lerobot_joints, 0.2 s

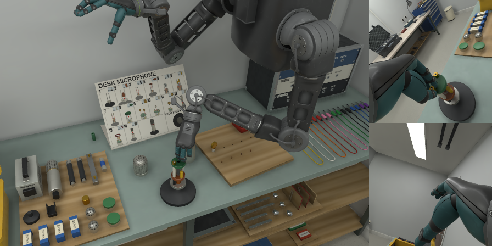R joints 36 15 -29 128 -6 -67 44, 582 -63 629, 76 30 -57, 61 -7 79, 96, tips 15 -12 123, 21 106 124, 4 106 125, -13 107 122. L joints -5 7 -40 116 -37 -105 81, 376 111 184, 1 0 -100, -64 -77 -1, 2, tips 15 -36 124, 24 -54 126, 6 -53 124, -10 -40 61. Torso joints 602. Base. Camera 734 885 1009, -33 -71 -62, -91 41 2
{"right_j1.pos": 36.0, "right_j2.pos": 14.9, "right_j3.pos": -29.1, "right_j4.pos": 127.5, "right_j5.pos": -5.9, "right_j6.pos": -67.0, "right_j7.pos": 44.1, "right_grip.pos": 100, "right_thumb_x.pos": 15.0, "right_thumb_y.pos": -12.1, "right_thumb_z.pos": 123.1, "right_index_x.pos": 21.1, "right_index_y.pos": 105.7, "right_index_z.pos": 124.2, "right_middle_x.pos": 4.0, "right_middle_y.pos": 106.3, "right_middle_z.pos": 125.3, "right_ring_x.pos": -12.5, "right_ring_y.pos": 106.7, "right_ring_z.pos": 121.6, "left_j1.pos": -4.8, "left_j2.pos": 6.7, "left_j3.pos": -40.1, "left_j4.pos": 115.9, "left_j5.pos": -36.8, "left_j6.pos": -104.8, "left_j7.pos": 80.6, "left_grip.pos": 2, "left_thumb_x.pos": 14.6, "left_thumb_y.pos": -36.4, "left_thumb_z.pos": 123.8, "left_index_x.pos": 24.2, "left_index_y.pos": -54.3, "left_index_z.pos": 125.7, "left_middle_x.pos": 5.6, "left_middle_y.pos": -53.3, "left_middle_z.pos": 124.4, "left_ring_x.pos": -9.9, "left_ring_y.pos": -40.0, "left_ring_z.pos": 61.2, "t1.pos": 601.6, "forward.pos": 0.0, "left.pos": 0.0, "turn_left.pos": 0.0}

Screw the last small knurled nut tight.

{"right_j1.pos": 35.9, "right_j2.pos": 14.9, "right_j3.pos": -29.1, "right_j4.pos": 127.5, "right_j5.pos": -6.0, "right_j6.pos": -66.9, "right_j7.pos": 44.1, "right_grip.pos": 100, "right_thumb_x.pos": 14.9, "right_thumb_y.pos": -12.0, "right_thumb_z.pos": 123.1, "right_index_x.pos": 21.1, "right_index_y.pos": 105.6, "right_index_z.pos": 124.2, "right_middle_x.pos": 3.9, "right_middle_y.pos": 106.3, "right_middle_z.pos": 125.3, "right_ring_x.pos": -12.6, "right_ring_y.pos": 106.7, "right_ring_z.pos": 121.6, "left_j1.pos": -5.4, "left_j2.pos": 19.5, "left_j3.pos": -41.7, "left_j4.pos": 123.2, "left_j5.pos": -23.6, "left_j6.pos": -90.8, "left_j7.pos": 65.5, "left_grip.pos": 0, "left_thumb_x.pos": 15.8, "left_thumb_y.pos": -46.4, "left_thumb_z.pos": 120.9, "left_index_x.pos": 22.4, "left_index_y.pos": -47.7, "left_index_z.pos": 123.4, "left_middle_x.pos": 5.4, "left_middle_y.pos": -49.6, "left_middle_z.pos": 122.7, "left_ring_x.pos": -9.9, "left_ring_y.pos": -40.5, "left_ring_z.pos": 58.2, "t1.pos": 602.2, "forward.pos": -0.1, "left.pos": -0.1, "turn_left.pos": 0.0}
